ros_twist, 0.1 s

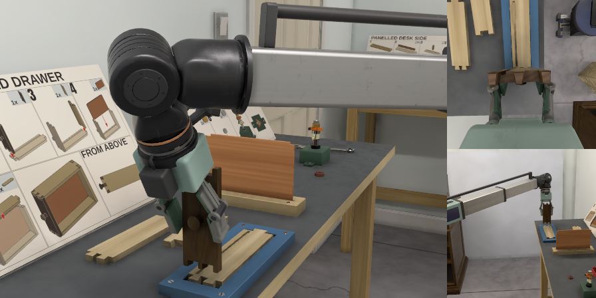R 780 544 101, 1 -46 -89, -100 -1 -1, 51. Camera 449 1099 354, 45 -86 -23, -88 -47 0

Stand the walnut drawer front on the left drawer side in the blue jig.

twist: {linear: {x: 0.002, y: -0.004, z: -0.031}, angular: {x: 0.00, y: 0.00, z: 0.00}}
gripper: {position: 0.041}
